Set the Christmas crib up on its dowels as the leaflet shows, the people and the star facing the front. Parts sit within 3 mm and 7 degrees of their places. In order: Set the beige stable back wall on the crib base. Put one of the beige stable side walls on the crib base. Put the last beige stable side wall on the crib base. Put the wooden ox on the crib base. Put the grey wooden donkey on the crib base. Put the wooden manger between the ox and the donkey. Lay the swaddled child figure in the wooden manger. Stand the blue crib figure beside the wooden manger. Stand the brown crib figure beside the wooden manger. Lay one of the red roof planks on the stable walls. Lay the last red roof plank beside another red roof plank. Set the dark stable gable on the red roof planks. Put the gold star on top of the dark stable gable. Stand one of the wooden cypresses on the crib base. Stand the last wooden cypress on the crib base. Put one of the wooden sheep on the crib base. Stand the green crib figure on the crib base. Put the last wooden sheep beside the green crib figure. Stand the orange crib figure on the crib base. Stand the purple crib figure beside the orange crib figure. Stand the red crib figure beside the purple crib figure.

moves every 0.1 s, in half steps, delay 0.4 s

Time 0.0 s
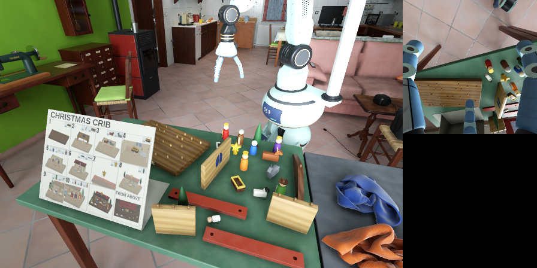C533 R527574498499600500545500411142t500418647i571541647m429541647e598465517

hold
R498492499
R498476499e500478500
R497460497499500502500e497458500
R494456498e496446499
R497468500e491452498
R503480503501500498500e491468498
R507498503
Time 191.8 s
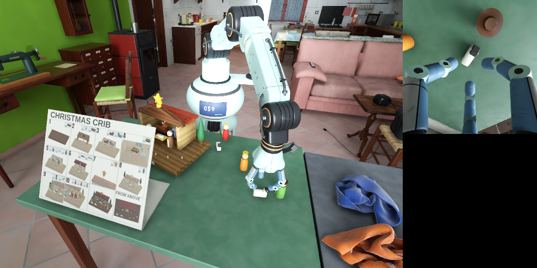C533 R550624369501600507490508401043t500470647i525514647m475515647e533517437

R498524499502502501500
R500546500
R500552500499502502500
R500540500
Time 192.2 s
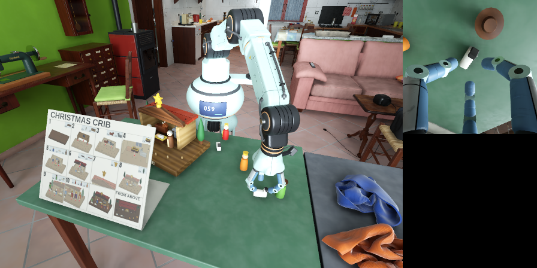C533 R550625369501600507490507401043t500470647i525514647m475515647e533517437

R499524502500500500500
hold
hold
Rt500506500i495497500m504498500
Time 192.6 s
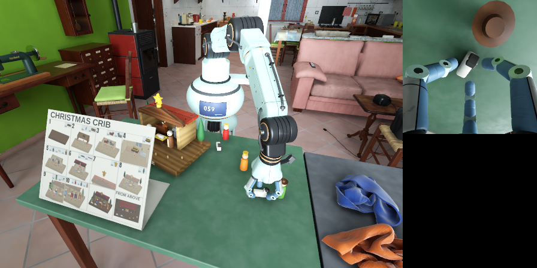C533 R550634369500600507488507401043t500470647i525514647m475515647e534523436

hold
Rt500506500i495497500m504498500
Rt500506500i495497500m504497500
Rt500506500i495497500m504497500
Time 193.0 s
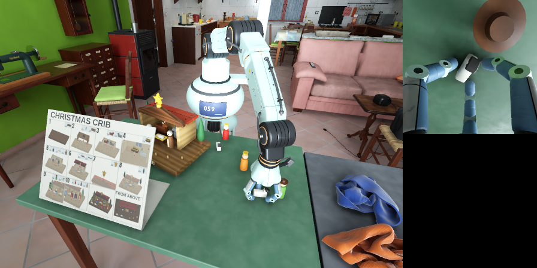C533 R550636369500600507488507401043t500470647i525514647m475515647e534525435

Rt500506500i495497500m504497500
Rt500502499i499499499m501499499
Rt500506497i495496497m506496497
Rt500510495i490493494m510493495
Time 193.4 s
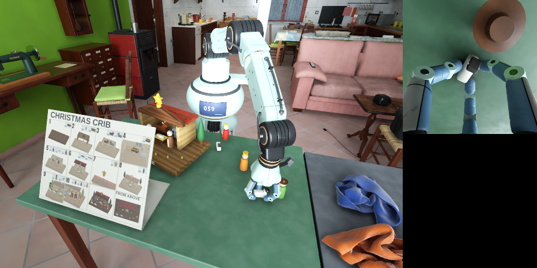C533 R550636369500600507488507401029t500478647i519511647m480512647e534525435

Rt500513494i487491493m513492494
Ri490491494m509493495
Ri492492495m507493496
Ri496493497m503493498
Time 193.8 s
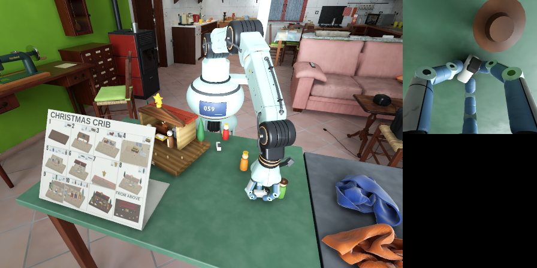C533 R550636369500600507488507401023t500480647i516510646m483511646e534525435

Rm502493498
Ri496493497m503494497
R500496500
R500480500
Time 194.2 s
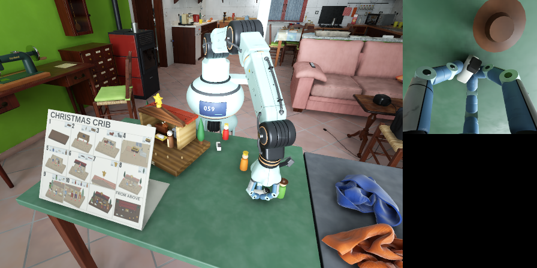C533 R550636369500600507488507401013t500480647i507509643m492509643e534525435

R496460502
R481446511500502500500
R460440522500504500500
R432444537500508500500
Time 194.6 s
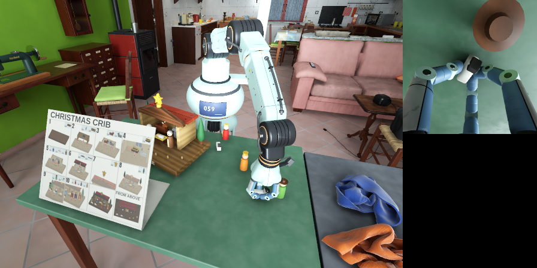C533 R550635369500600507488507401013t500481647i507509643m492509643e534525435

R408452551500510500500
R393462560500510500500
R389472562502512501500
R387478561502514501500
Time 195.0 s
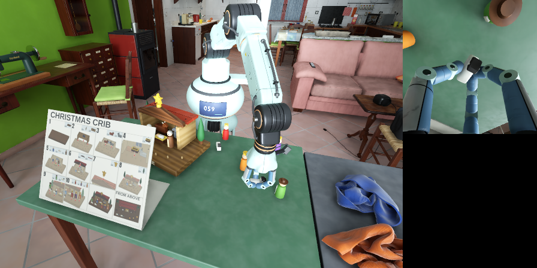C533 R544624372501600507486507401013t500481647i507509643m492509643e531514438

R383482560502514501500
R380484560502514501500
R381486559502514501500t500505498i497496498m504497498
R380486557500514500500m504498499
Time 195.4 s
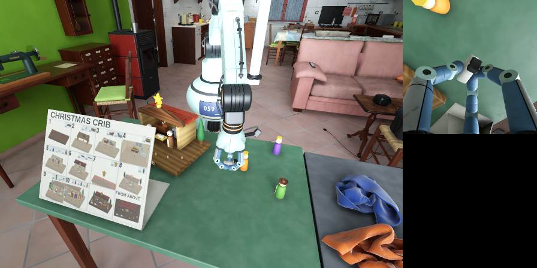C533 R521616385501600506478506403013t500481647i507509643m491509643e519497445

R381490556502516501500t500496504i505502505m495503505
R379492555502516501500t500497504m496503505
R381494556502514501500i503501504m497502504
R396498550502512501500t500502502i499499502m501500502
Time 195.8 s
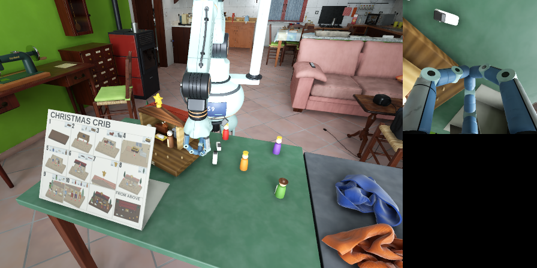C533 R495613398502600506467506406000t500491642i506504641m492504641e506488452

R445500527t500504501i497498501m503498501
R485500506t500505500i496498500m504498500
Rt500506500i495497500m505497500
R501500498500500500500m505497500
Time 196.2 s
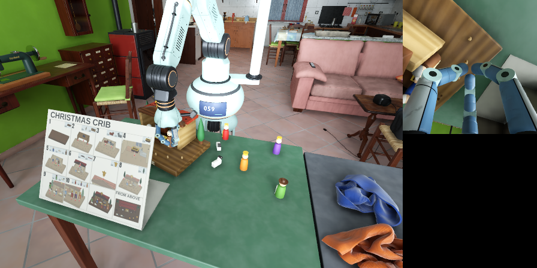C533 R469611410503600506457507410008t500488646i510506646m489507646e492484459

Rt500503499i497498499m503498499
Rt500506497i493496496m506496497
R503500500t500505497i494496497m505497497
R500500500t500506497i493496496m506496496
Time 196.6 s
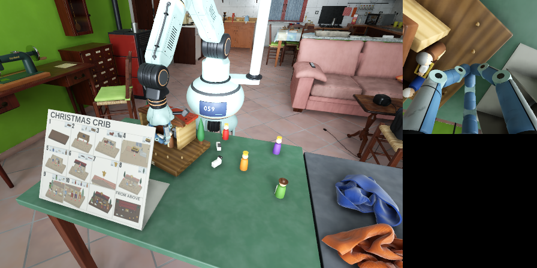C533 R464611412502600506456507411000t500493648i507504648m492505647e488484460

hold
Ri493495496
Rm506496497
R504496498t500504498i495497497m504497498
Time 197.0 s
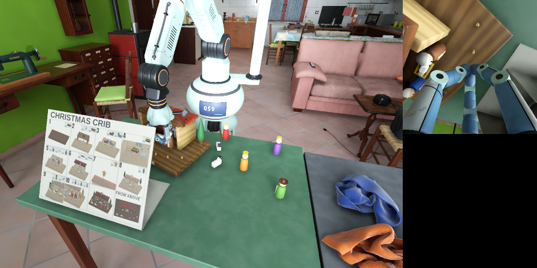C533 R464611412503600506456507411000t500493648i506504648m493504648e488484460

R509488492t500493499i504502499m496502499
R522482485500496500500t500482499i515509499m486508499
R541484474499486502500t500482499i519511499m482511499
R562490470499470502500t500484500
R587498472496452502500
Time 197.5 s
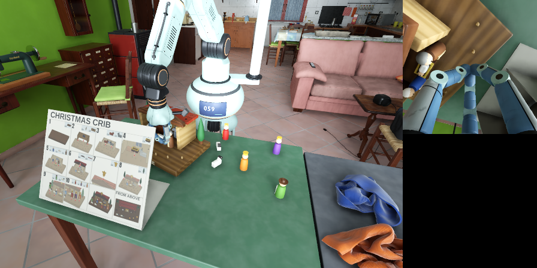C533 R464611412503600506455507411000t500493648i506504648m493504647e489484460

R602506482496434505500
R615514494496418505500i501500500
R616522506498412506500
R616532511499412507500
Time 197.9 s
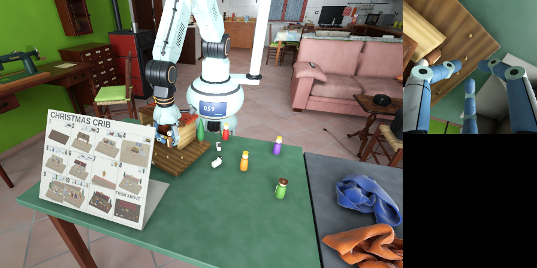C533 R473608407501600506466506406035t500475647i522513647m478513646e494483460

R605540513501422506500
R585546512502438504500
R562550512502456504500
R531550507500476503500
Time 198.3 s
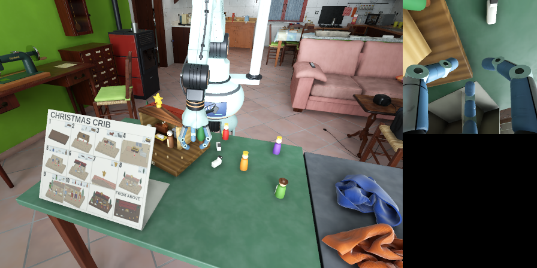C533 R496611405494600502522503403043t500471647i525515647m474515646e507481458

R513540503500488500500
hold
R500504500
hold
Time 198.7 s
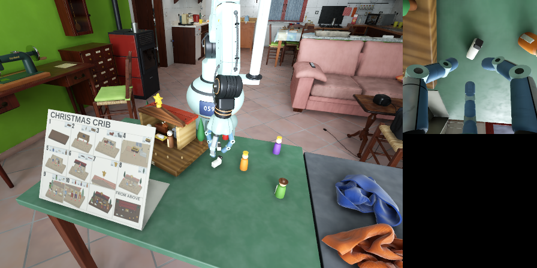C533 R515620408489599499564507424043t500471647i525515647m474515646e519484454

hold
R498522499500502500500
R497544500
R497548500502502501500
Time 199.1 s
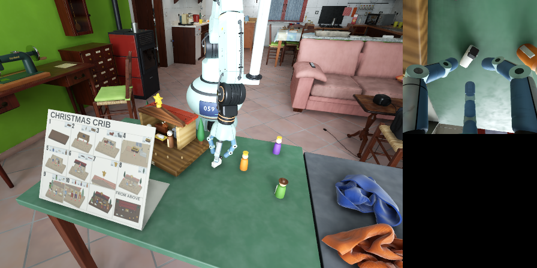C533 R517625408489599499569507428043t500471647i525515647m474515646e520488451

R498538499
R500524500
hold
hold
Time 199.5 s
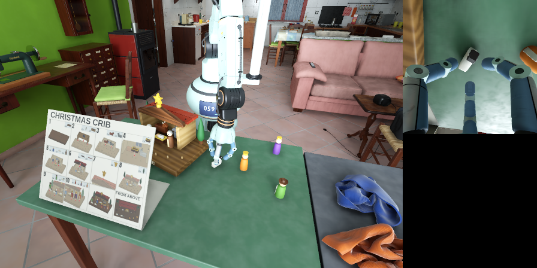C533 R517630408489599499568507427043t500471647i525515647m474515646e520491449

Rt500506500i496498500m503498500
hold
Rt500506500i496498500m503498500
Rt500506500i496497500m503498500
